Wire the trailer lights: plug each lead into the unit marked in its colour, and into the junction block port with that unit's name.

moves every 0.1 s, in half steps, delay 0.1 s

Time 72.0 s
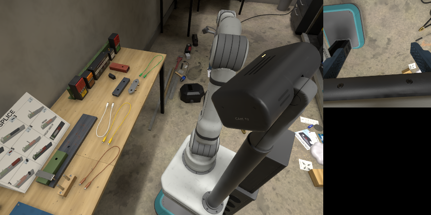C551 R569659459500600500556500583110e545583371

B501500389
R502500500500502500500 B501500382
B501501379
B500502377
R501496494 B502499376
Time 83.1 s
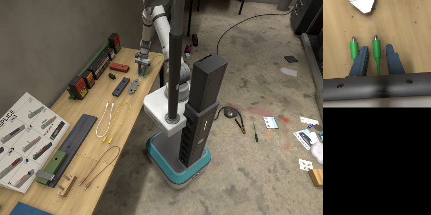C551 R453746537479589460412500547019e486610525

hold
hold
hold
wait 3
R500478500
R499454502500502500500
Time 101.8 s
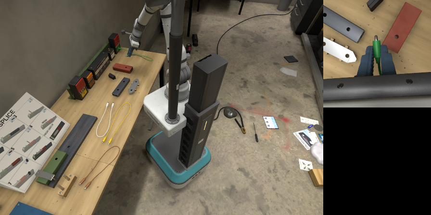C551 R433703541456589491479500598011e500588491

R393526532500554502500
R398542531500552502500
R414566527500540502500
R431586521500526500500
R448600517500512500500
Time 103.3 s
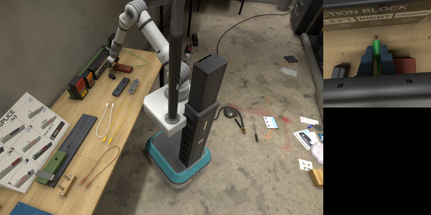C551 R391737553456589513528500596011e464613509

hold
R495506503
R491512506500500502500
R487510505
R487504505
R484498504
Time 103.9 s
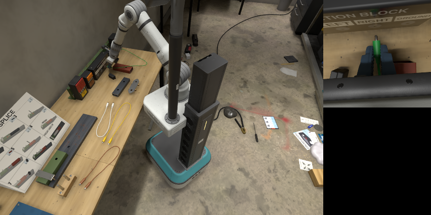C551 R389739554455588513528500596011e462615510

R481500505
R481500505
R483500504
R483498506
R481498507
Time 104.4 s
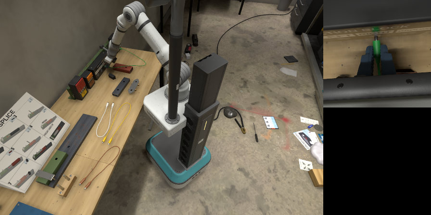C551 R386739554456589513528500596011e460616511

R477498508
R475498508
R471498509
R475498508
hold
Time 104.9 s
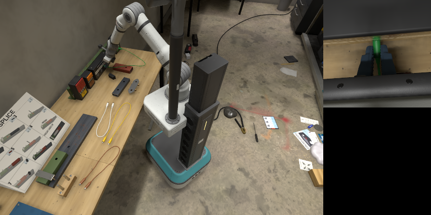C551 R384739555457589513528500596011e459618511

hold
R483500504
R490500502
R496500501
R500500500
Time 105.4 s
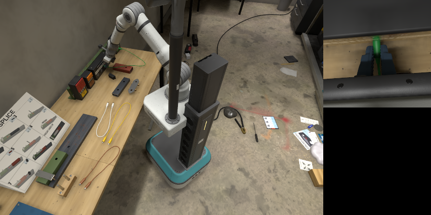C551 R384739555456589513528500596011e459617511

R502500500
hold
hold
R502500500500500500519
hold
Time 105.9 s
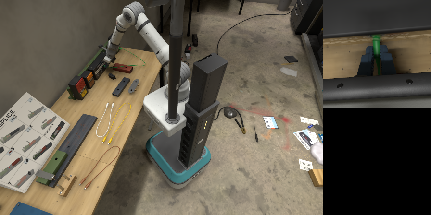C551 R384739555455588513528500596011e460617511

hold
hold
hold
hold
R502496500
R509480494
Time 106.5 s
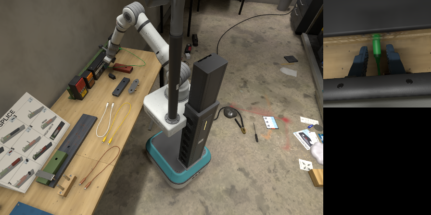C551 R384739555455588513528500596030e460617511

R519462487
R533440467500502498500
R540430451499506496500
R535440442496514491500
R527458442493520487500
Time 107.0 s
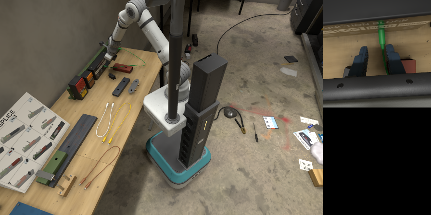C551 R391726548457589514531500595030e469605501

R521468443492524483500
R524468430491530482500
R529468408488540478500
R529472390487546479500
R525478383487548482500
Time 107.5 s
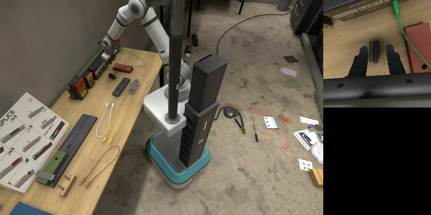C551 R397719532473595516552500586030e472599491

R522484379488548486500
R521490377492548492500
R518496378495548495500
R518500378498548500500
R516502381503546503500
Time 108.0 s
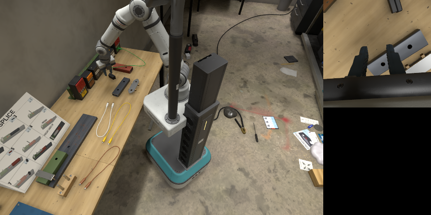C551 R403715502490598516582499558030e475594476

R516504381509546504500
R515508383514546505500
R515514383518546506500
R516520389522544505500
R516528397523542503500
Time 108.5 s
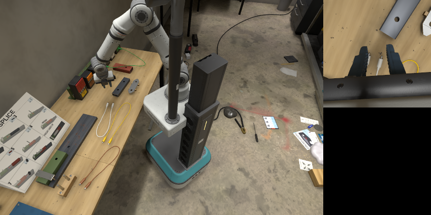C551 R408717469495595531598500517030e473595457

R514538416523536501500
R512548439516528500500
R510550467510518500500
R506544492
R503530503
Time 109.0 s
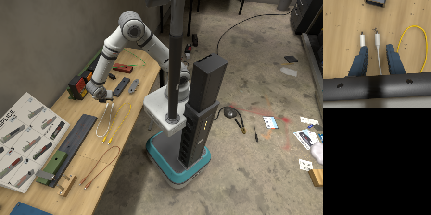C551 R411726453504589545600499493030e464602446

hold
hold
hold
hold
hold
hold
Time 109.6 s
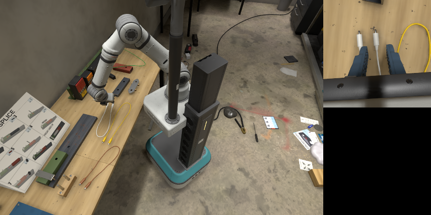C551 R411730453504589545600499493030e462604445

R500500502
R500502502
hold
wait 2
R499516502500500502500
R498534507
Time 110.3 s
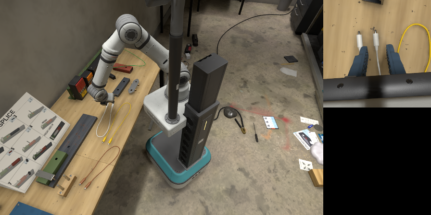C551 R411731454504589545600499493030e462604445

R499548513
R500550516
R500546516
R499538515
R501528512
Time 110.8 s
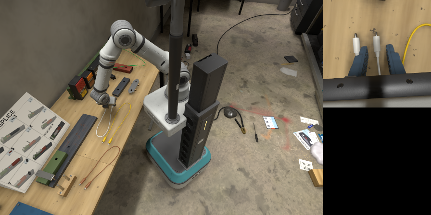C551 R411742457503589545600500493030e455610445

R502520510
hold
hold
hold
R500500500500502500470
hold
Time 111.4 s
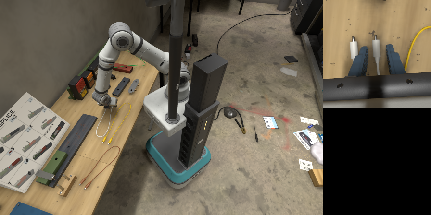C551 R411746459503589545600500493030e452612445

hold
hold
hold
hold
hold
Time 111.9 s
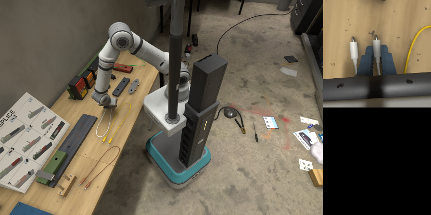C551 R411746459504589545600500492011e452612445

hold
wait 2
R500472500
R498440500
R500402500500496502500
R500378500500494500500
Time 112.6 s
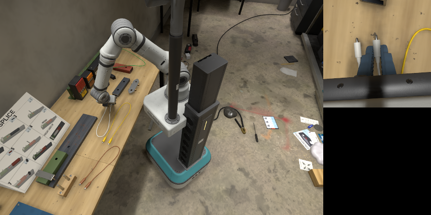C551 R411735459503589545600501493011e459606447

R500358500500486500500
R500350500500480500500
R500348500502476500500
R500348500502476500500
R498348500502476500500
